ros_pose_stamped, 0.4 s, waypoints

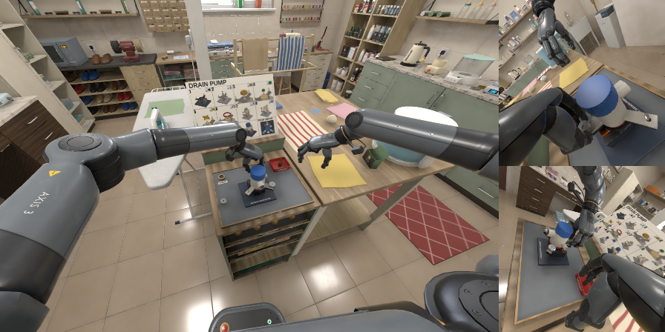R 570 -307 166, 1 1 -100, 55 84 1, 70, tips 16 3 124, 27 90 125, 6 90 125, -13 40 67. L 614 -80 103, 1 1 -100, -11 99 1, 16, tips 19 -29 123, 25 -63 125, 6 -61 124, -14 -43 56. Base. Head -6 46. Camera 129 -9 621, 70 -8 -71, -11 -99 0
right_pose: {position: {x: 0.5696, y: -0.3072, z: 0.1658}, orientation: {x: 0.284, y: 0.959, z: 0.004, w: 0.003}}
right_gripper: {position: 0.0699}
right_thumb: {thumb_x: 0.0164, thumb_y: 0.0035, thumb_z: 0.1236}
right_index: {index_x: 0.0275, index_y: 0.0898, index_z: 0.1245}
right_middle: {middle_x: 0.0056, middle_y: 0.0899, middle_z: 0.1245}
right_ring: {ring_x: -0.0131, ring_y: 0.0403, ring_z: 0.0666}
left_pose: {position: {x: 0.6142, y: -0.0804, z: 0.1027}, orientation: {x: -0.056, y: 0.998, z: 0.005, w: 0.005}}
left_gripper: {position: 0.0158}
left_thumb: {thumb_x: 0.0187, thumb_y: -0.0294, thumb_z: 0.1230}
left_index: {index_x: 0.0249, index_y: -0.0626, index_z: 0.1247}
left_middle: {middle_x: 0.0056, middle_y: -0.0607, middle_z: 0.1241}
left_ring: {ring_x: -0.0136, ring_y: -0.0431, ring_z: 0.0562}
base: {forward: 0.0000, left: 0.0000, turn_left: 0.000}
head: {pan: -0.111, tilt: 0.794}

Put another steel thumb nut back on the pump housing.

right_pose: {position: {x: 0.5705, y: -0.3075, z: 0.1652}, orientation: {x: 0.284, y: 0.959, z: 0.004, w: 0.002}}
right_gripper: {position: 0.0697}
right_thumb: {thumb_x: 0.0165, thumb_y: 0.0035, thumb_z: 0.1236}
right_index: {index_x: 0.0280, index_y: 0.0899, index_z: 0.1245}
right_middle: {middle_x: 0.0056, middle_y: 0.0901, middle_z: 0.1245}
right_ring: {ring_x: -0.0132, ring_y: 0.0403, ring_z: 0.0667}
left_pose: {position: {x: 0.6144, y: -0.0813, z: 0.1016}, orientation: {x: 0.111, y: 0.994, z: 0.004, w: 0.002}}
left_gripper: {position: 0.0012}
left_thumb: {thumb_x: 0.0175, thumb_y: -0.0414, thumb_z: 0.1200}
left_index: {index_x: 0.0248, index_y: -0.0573, index_z: 0.1232}
left_middle: {middle_x: 0.0056, middle_y: -0.0578, middle_z: 0.1230}
left_ring: {ring_x: -0.0135, ring_y: -0.0432, ring_z: 0.0561}
head: {pan: -0.113, tilt: 0.794}
